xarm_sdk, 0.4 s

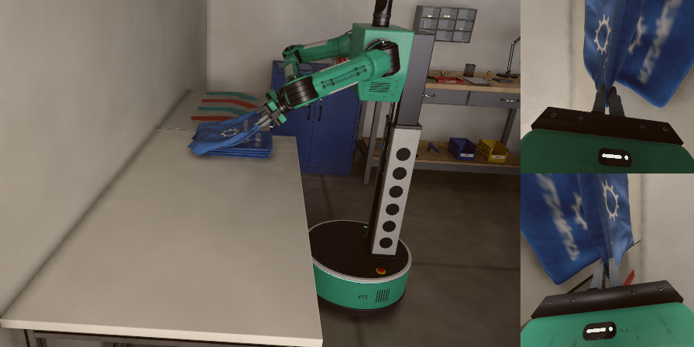R 556 -88 148, 77 3 -64, 64 1 77, 8. L 555 114 148, 76 3 -65, -65 -2 -76, 8. Base. Camera 496 1968 731, 2 -91 -40, -100 -4 5
right.set_servo_cartesian([556.0, -87.9, 147.6, 129.6, -0.5, 92.0])
right.set_gripper_position(61)
left.set_servo_cartesian([555.4, 113.8, 147.7, -130.5, 0.3, -88.1])
left.set_gripper_position(58)
base.move(0.0, 0.0, 0.0)

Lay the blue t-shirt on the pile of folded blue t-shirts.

right.set_servo_cartesian([538.0, -89.7, 121.3, 127.4, -1.0, 91.8])
right.set_gripper_position(59)
left.set_servo_cartesian([536.2, 112.2, 121.9, -128.4, 0.1, -88.1])
left.set_gripper_position(32)
